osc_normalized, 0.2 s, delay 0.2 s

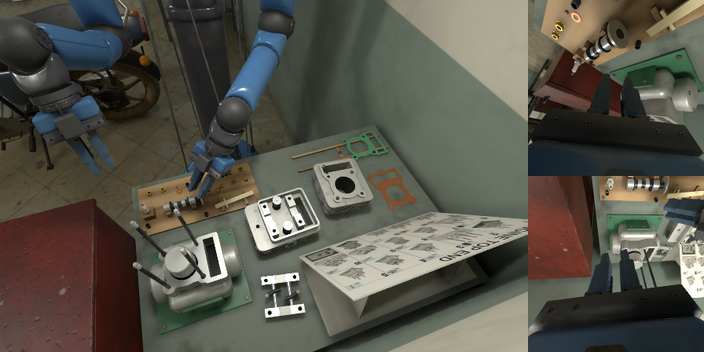R 447 -198 276, 39 16 -91, -39 92 0, 17. L 432 -41 110, 35 -52 -78, 70 70 -15, 21. Base. Camera 803 72 714, -54 9 -84, 15 99 1

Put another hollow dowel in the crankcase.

[0.000, 0.000, 0.000, 0.000, 0.000, 0.000, 0.64, -0.198, -0.105, -0.089, -0.073, -0.169, -0.113, 0.56, 0.000, 0.000, 0.000]
